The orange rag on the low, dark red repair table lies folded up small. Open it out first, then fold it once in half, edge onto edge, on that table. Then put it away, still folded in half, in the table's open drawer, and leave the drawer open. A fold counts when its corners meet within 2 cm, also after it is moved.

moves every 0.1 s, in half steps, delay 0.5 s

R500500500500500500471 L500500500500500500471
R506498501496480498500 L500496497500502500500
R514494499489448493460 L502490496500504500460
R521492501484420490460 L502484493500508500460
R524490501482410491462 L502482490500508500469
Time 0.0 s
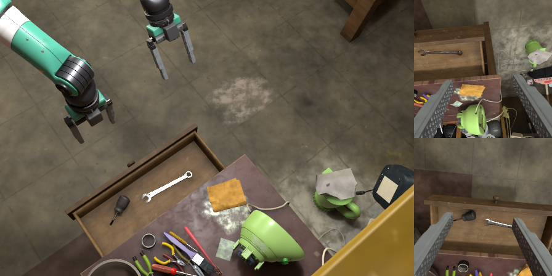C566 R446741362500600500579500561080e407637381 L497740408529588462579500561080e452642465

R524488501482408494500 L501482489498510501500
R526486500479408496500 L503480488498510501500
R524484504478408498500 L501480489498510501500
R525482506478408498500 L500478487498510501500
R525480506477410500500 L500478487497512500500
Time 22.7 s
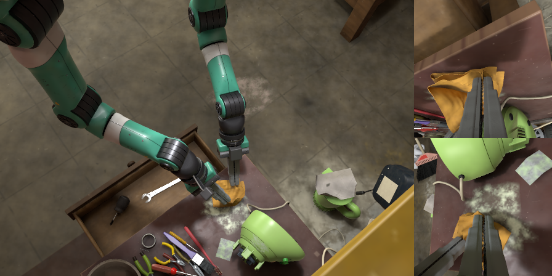C566 R531775327557579479423542452002e441708362 L538786343512582444598500521002e514708430

R489480483548578467500 L528458490488494497500
R492478483549580466500 L531458491486494496500
R495476481551580464500 L532458489488494494500
R498474478551578464500 L533458487488492494500
R503470475551576461500 L533458487489492496500
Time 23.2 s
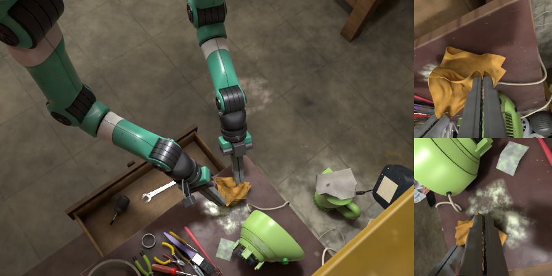C566 R527772324559577476421561500002e437708364 L542777342518579442596500530002e513708433

R506468475550576457500 L533458484489490496500
R510464474551576454500 L533458484489490496500
R513462472551574454500 L535460482489490493500
R516458469551574454500 L535458482488490494500
R516460469551574454500 L535458482488490494500
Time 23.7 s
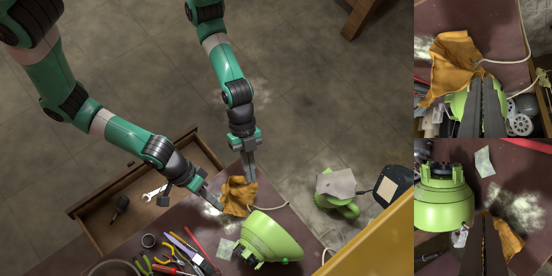C566 R525766320562571467460565565002e433708366 L549767339524573435594500534002e512708434

R517458471551574454500 L535458482489488496500
R516462472549570456500 L533462484491488495500
R511472481533550468500 L522474490
R505486491 L511488494
hold
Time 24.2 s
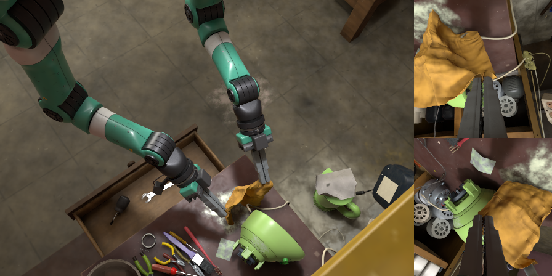C566 R528758313563564456527534590002e434708365 L556758335531566431591500541002e512708432

hold
L500500500
hold
R497512503501500502500 L497510505501500502500
R489536512505496503500 L490536513505500503500
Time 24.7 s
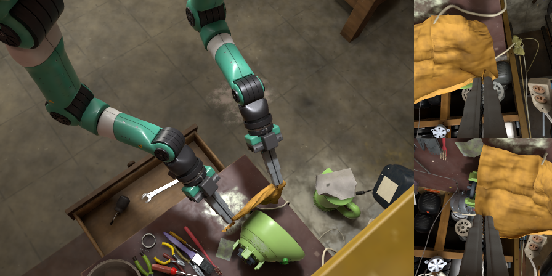C566 R531751309560561448565500576002e437708364 L562751333537561430589500547002e513708431

R480564526509494508500 L478562528511500507500
R464582544513496513500 L465580543518500509500
R455586556514498517500 L455586556519500511500
R449584564515500519500 L452586564522498511500
R449580564515500519500 L449580564522500511500
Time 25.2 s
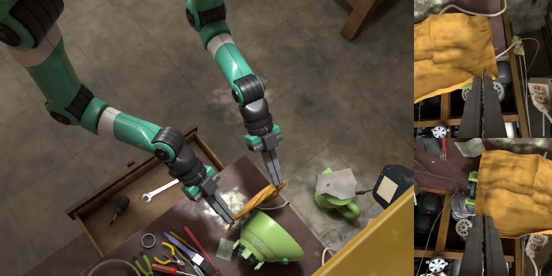C566 R530752309560561449565500576002e437708364 L561752333536562430589500546002e512708431

R450572563515500519500 L450574563522500511500
R452566559514500517500 L454566558519500511500
R459556554510500512500 L459558554515500509500
R464548547508500509500 L464548547511500507500
R467540542506500508500 L467542542507500505500
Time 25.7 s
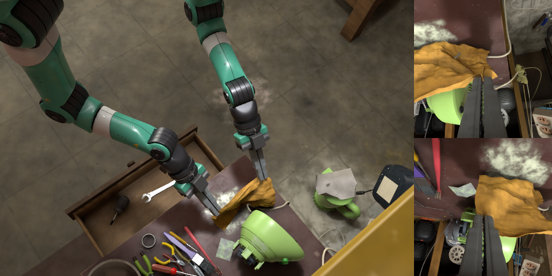C566 R522770320554572457563500578002e433708365 L553770344532573439588500547002e511707436

R474532534 L474532534505500503500
R483518521 L483518521
R493508508
hold
hold
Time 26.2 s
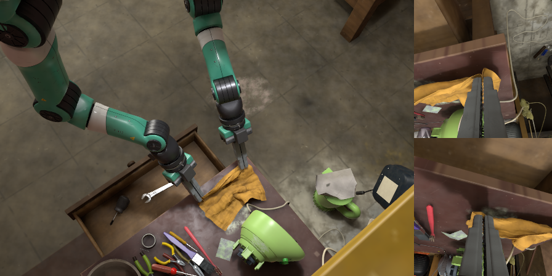C566 R512784333546581463563500578002e429708365 L543784356527582449588500547002e511706441

R500498500500500500520 L500500500500500500520
L500500500499500498500
R500498500499500498500 L500498500
R500496500 L500494500499500498500
R500482503500500500500 L498482501500500500500
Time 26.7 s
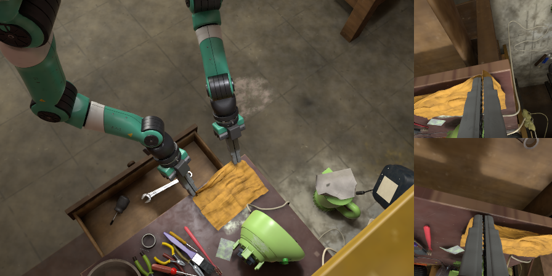C566 R509787336544582464563500578002e428708365 L540787360526583450588500547002e511706442

R500468503503500500500 L498468501501500502500
R503460495504502502500 L505460493501498502500
R512462480501506502500 L513460482503496500500
R524468463500508500500 L525468464502494499500
R535476451502508499500 L532476451502494499500
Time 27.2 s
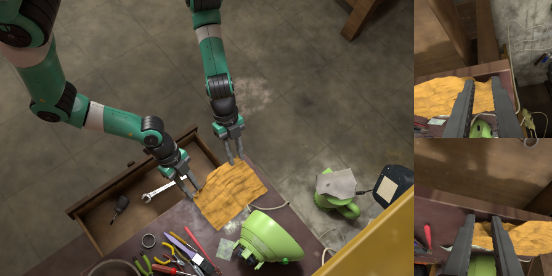C566 R509787336545582463563500578022e428708365 L540787360526582450588500547022e511706443

R539488443 L537488444501496502500
R539496443501502502500 L537496444
R526500462 L528500462501500502500
R512500483
hold
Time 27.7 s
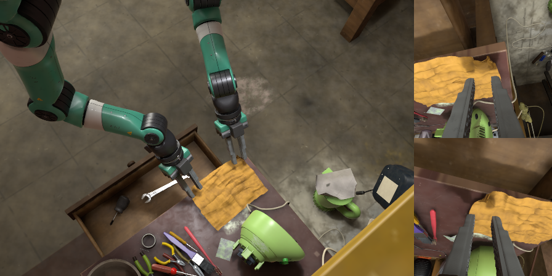C566 R512779332543582463565499576022e430708366 L543779356527583451587500549022e511707440

hold
hold
R521514475501502502500 L522514477503496500500
R541530452503504503500 L545530457503494500500
R557538434502506506500 L561536438503492500500
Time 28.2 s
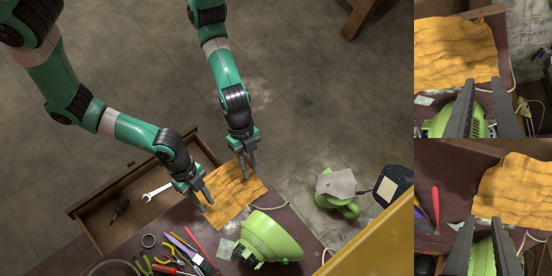C566 R518778323542583464567499575022e437708364 L549778348527584453587500550022e513708432

R555536438 L557534444501494502500
R534530462 L535530467
R515524483501502502500 L516524485501498502500
R502518496 L503518497
R498516501 L498516501
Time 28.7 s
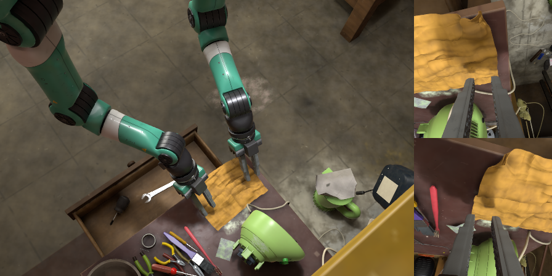C566 R522781318541584464568499574022e446708360 L553781343528584454586500552022e516708422

L500510500
hold
R498502501
L498502501
hold
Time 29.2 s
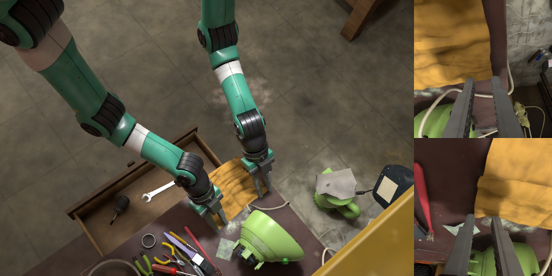C566 R528787312538585464569500572022e456705356 L560787337528585456584500554022e520707414

R498502501500500500495 L498502501500500500495
hold
R501502502499500498490 L497502500499500498490
L497502500499500498497
R503502503499500498497
L498502501499500498500
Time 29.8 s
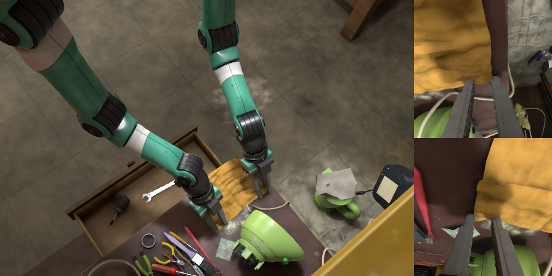C566 R528788312538585463569500572022e456705356 L560788337528585455584500554021e520707414

R500504503499500498500 L497502500499500498493
L497502500499500498493
R500504503499500498495 L497504500499500498493
L498504501499500498495
R500504503
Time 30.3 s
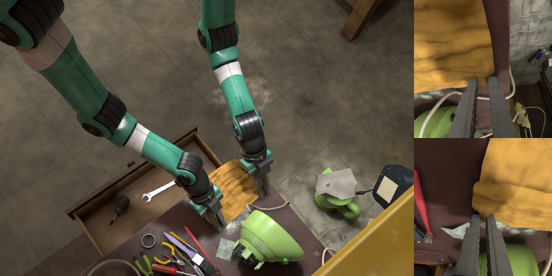C566 R529788312539584463569500572007e456705356 L559788336529584455584500554014e520707414

R500504503499500498500
L498504504500500500500
hold
hold
R502484496501498502500 L503484497500506500500
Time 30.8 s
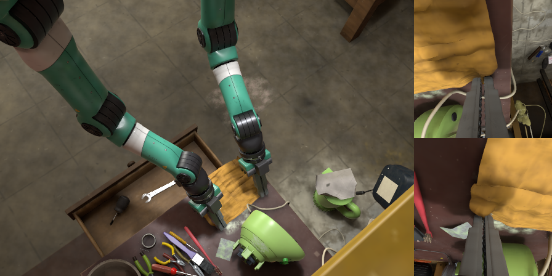C566 R529788312540583462569500572002e456705356 L559788336530583453584499554002e520707414

R507464492498494501500 L507464492500514500500
R510438487495494497500 L510440487495514497500
R508426488490496490500 L509426485488510494500
R508414491487498484500 L506414488481506489500
R505406493482500481500 L505406491477502488500
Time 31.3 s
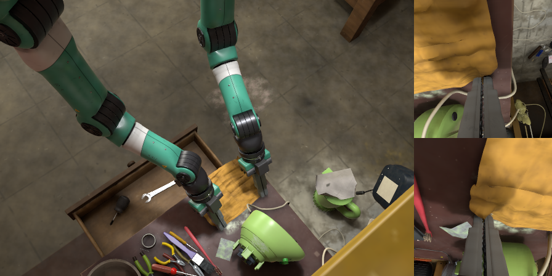C566 R529788312541583461569500572002e455706356 L559788336530583453585500553002e520708415

R506402495481500479500 L504404492476500486500
R503406495481500479500 L504406492476500486500
R503412497481500479500 L502412496477500488500
R497424503483500483500 L497424503478500489500
R483468524492500491500 L483468524489500496500
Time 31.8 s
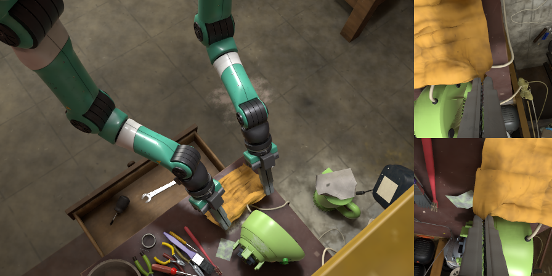C566 R531771310548576457567500575002e447707360 L561770333530576443589500547002e517708422

R465516543501500502500 L464516544501500502500
R455552556509500508500 L455552556509500505500
R454562558512500511500 L452562559513500507500
R457564555513500513500 L457564555516500507500
R460562553511500514500 L460560553516500507500
